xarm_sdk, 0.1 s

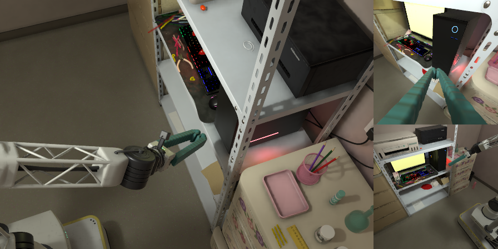R 806 134 982, 62 41 -67, 52 -85 -3, 0. Camera 521 -456 2138, 20 48 -85, 94 -35 2
arm.set_servo_cartesian([806.4, 134.2, 981.5, -177.3, -48.0, 29.5])
arm.set_gripper_position(0)

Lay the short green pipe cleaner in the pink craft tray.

arm.set_servo_cartesian([803.7, 75.8, 987.5, -178.9, -47.6, 24.7])
